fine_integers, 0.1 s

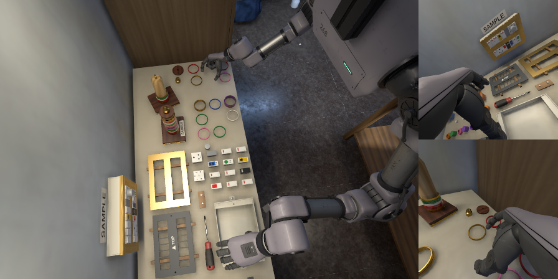R 283 -400 60, 40 29 -87, 48 -87 -7, 46, tips 15 5 123, 24 89 124, 5 43 74, -11 40 66, -27 38 59. L 433 359 258, 0 0 -100, -100 0 0, 96, tips 15 12 123, 26 -105 124, 5 -106 125, -16 -106 122, -40 -102 103. Base. Camera 505 304 1062, -11 -34 -93, -95 30 0
28296,-40036,6032,-27820,-6878,-7048,4628,1524,462,12326,2434,8861,12408,500,4318,7383,-1134,4039,6581,-2714,3804,5931,43305,35912,25827,22208,-22209,0,9600,1501,1195,12310,2592,-10541,12444,500,-10618,12530,-1612,-10633,12168,-3972,-10202,10319,0,0,0

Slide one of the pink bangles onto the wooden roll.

23168,-39919,5011,-28453,-5713,-7121,4651,1530,422,12337,2426,8881,12407,500,4354,7358,-1154,4031,6520,-2744,3808,5881,43312,35896,25826,22216,-22214,0,9600,1500,1195,12310,2592,-10540,12445,500,-10617,12531,-1612,-10633,12168,-3972,-10201,10319,-3,-3,0
